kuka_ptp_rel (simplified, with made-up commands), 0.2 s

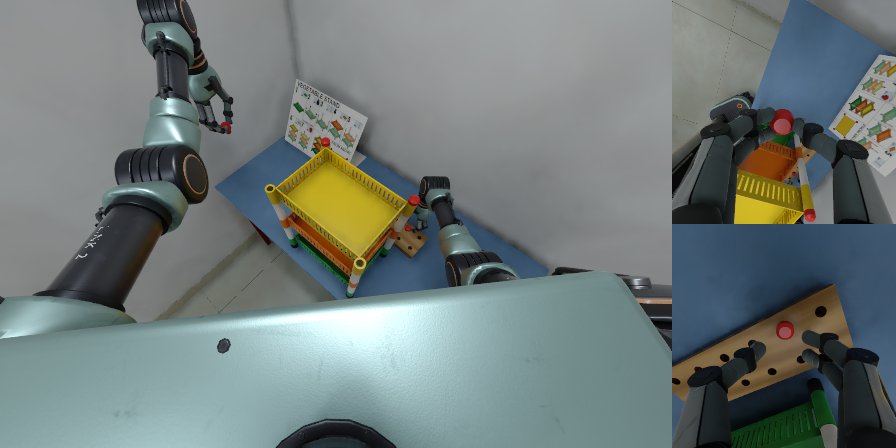R joints 19 14 57 13 -77 158, 501 -359 90, 0 0 -100, -97 -25 0, 39, tips 0 -29 145, 12 27 147, -12 28 147. L joints 66 1 46 1 -112 153, 684 245 464, 0 0 -100, 90 -44 0, 16, tips 0 17 144, 12 -17 146, -12 -16 145. Torso joints 900. Base. Camera 119 -7 901, 45 -5 -89, -11 -99 0

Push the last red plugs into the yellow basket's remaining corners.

R: PTP_REL {A1 0.39, A2 -0.09, A3 -1.41, A4 -0.07, A5 0.98, A6 -0.26}
R: GRIP(39.5)
L: PTP_REL {A1 0.12, A2 0.00, A3 -0.28, A4 0.00, A5 0.14, A6 0.00}
L: GRIP(1.9)
